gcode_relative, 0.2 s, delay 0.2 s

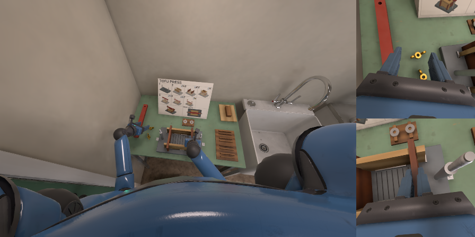R 407 -150 92, 62 -16 -77, -26 -97 0, 13. L 551 181 103, 60 -39 -70, -55 -84 0, 60. Base. Camera 98 -10 870, 53 -7 -85, -14 -99 0

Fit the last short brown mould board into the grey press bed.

T1 G91 G1 X0.0 Y0.0 Z0.0 A0.0 B0.0 C0.0 S28.2
